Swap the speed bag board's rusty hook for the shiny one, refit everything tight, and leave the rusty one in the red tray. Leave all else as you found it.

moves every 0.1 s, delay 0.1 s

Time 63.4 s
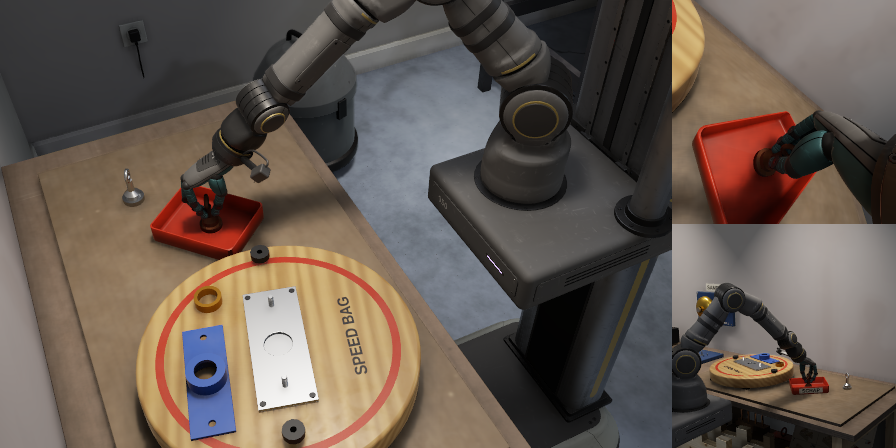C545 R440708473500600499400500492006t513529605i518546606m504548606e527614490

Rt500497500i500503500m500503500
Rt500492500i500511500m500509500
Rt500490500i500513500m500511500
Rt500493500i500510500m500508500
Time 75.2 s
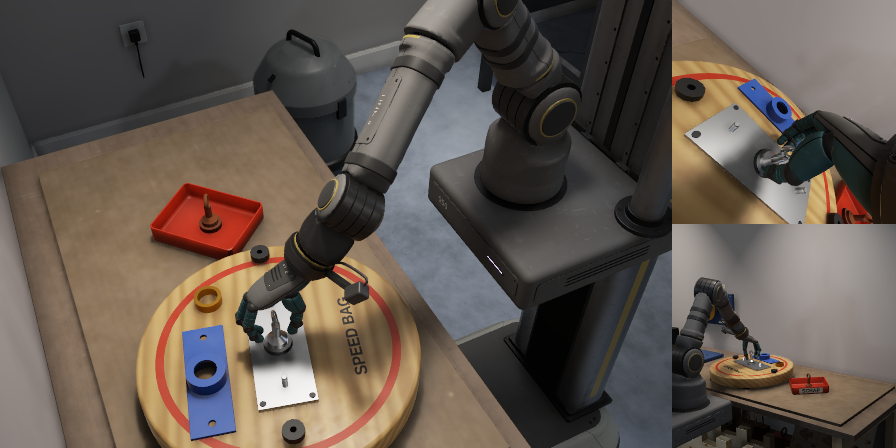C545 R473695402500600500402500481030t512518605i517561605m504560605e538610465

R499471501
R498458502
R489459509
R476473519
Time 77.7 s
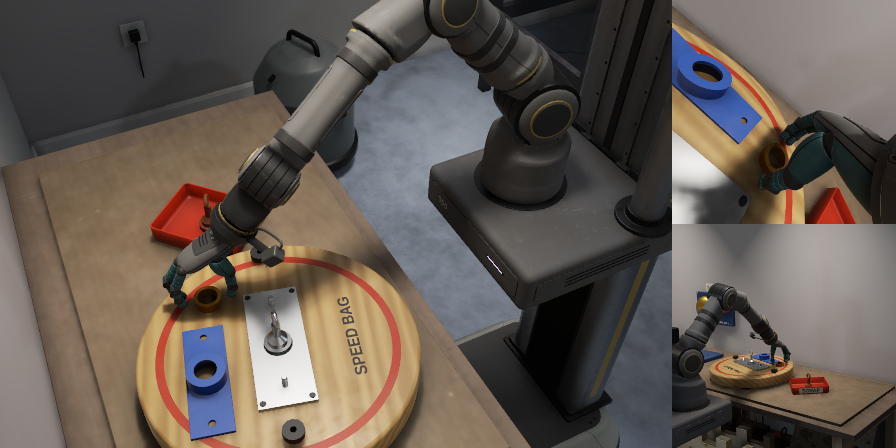C545 R447701422500600500402500481055t512506605i517574605m504573605e527615471

hold
Rt500502500i500497500m500497500
Rt500504500i500494500m500495500
Rm500495500
Rt500503500i500495500m500495500
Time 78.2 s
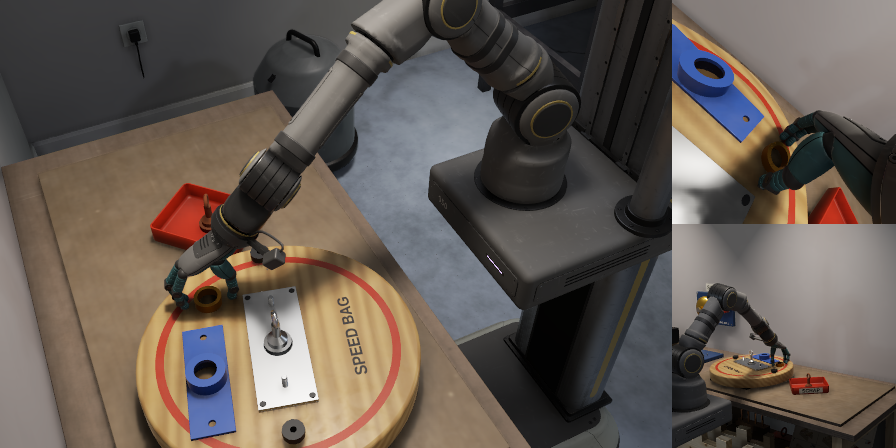C545 R447701422499600500402499481052t512507605i517571605m504571606e527615471

Rt500503500i500495500m500495500
Rt500503500i500495500m500495500
Rt500504500i500495500m500495500
Rt500504500i500495500m500495500
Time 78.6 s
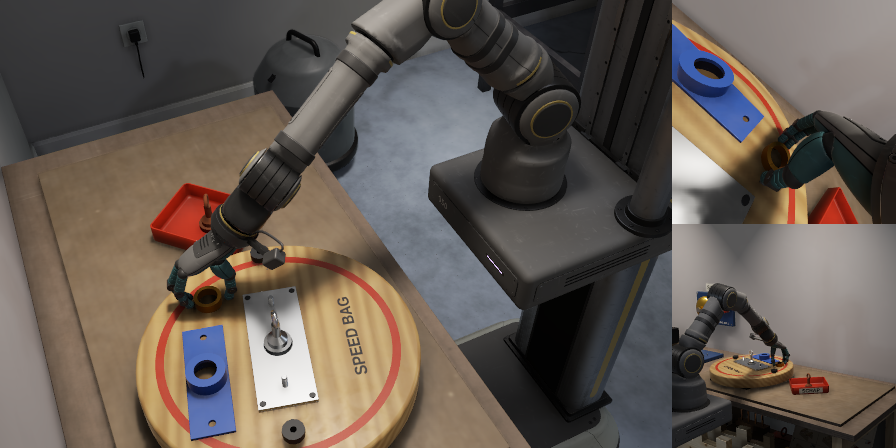C545 R447701422499600500402499481042t512510605i517564605m504565606e527615471

Rt500504500i500496500m500494500
Rt500505500i500495500m500494500
Rt500501499i501500500m500499499
Rt500505499i500498500m500499499
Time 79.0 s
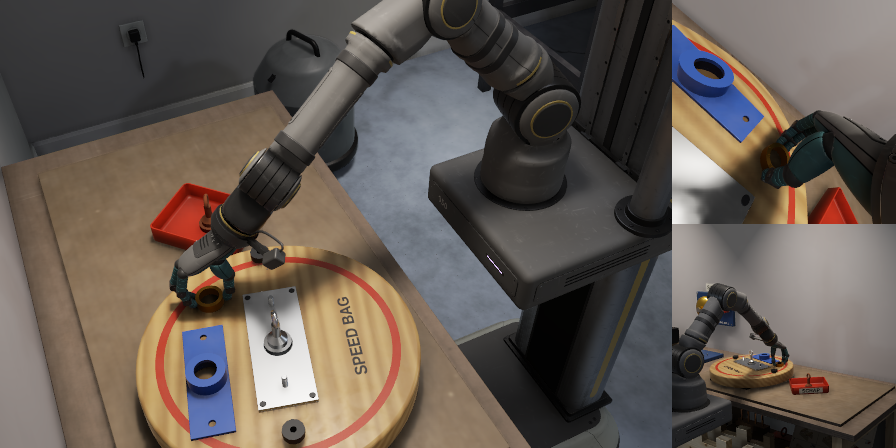C545 R447701422499600500402499481034t513513605i517559605m504559606e527615471

Rt501510499i500496499m500497499
Rt501511499i500494499m500496499
R499498500t501511499i500494499m500495499
R499489500i500493499m500494499
R500477500
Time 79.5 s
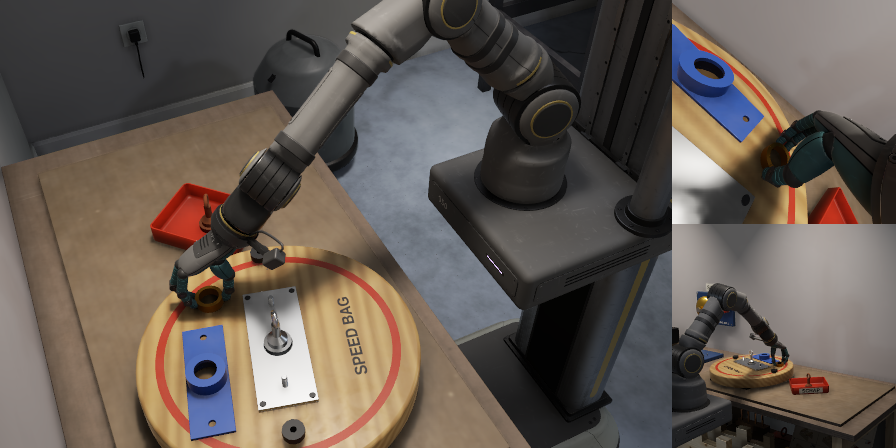C545 R447701422499600500402499481033t513514605i518559605m504560606e527615471

R500462500
R502452499
R511452492
R524460483
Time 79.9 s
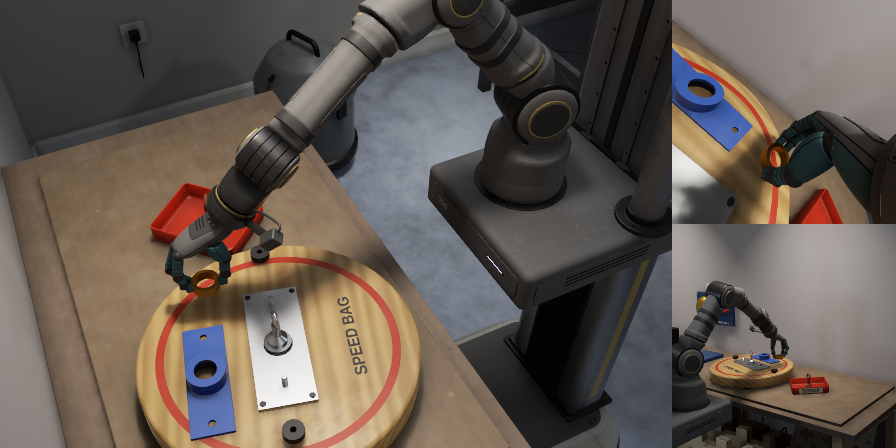C545 R447690422499600500402499481032t513514605i518558606m504559606e530612473

R536473473
R543484467
R545490465e517492493
R544494466
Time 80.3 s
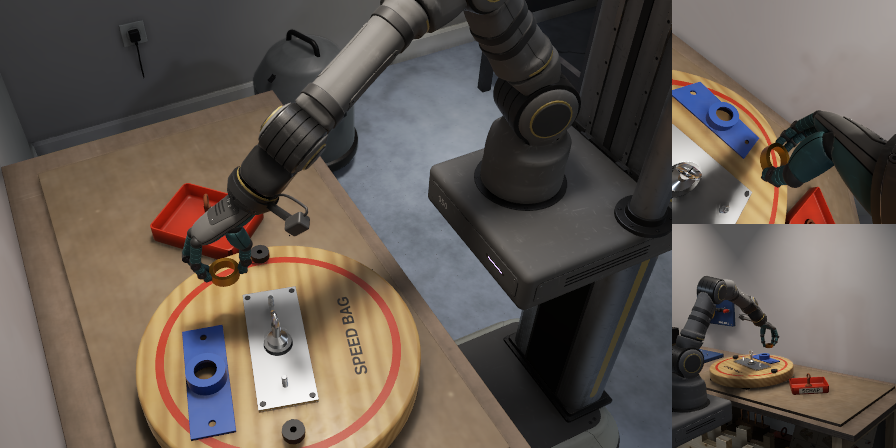C545 R458679413499600500402499481032t513514605i518558606m504559606e538608472

R535501473
R526509481
R514518490
R505524496
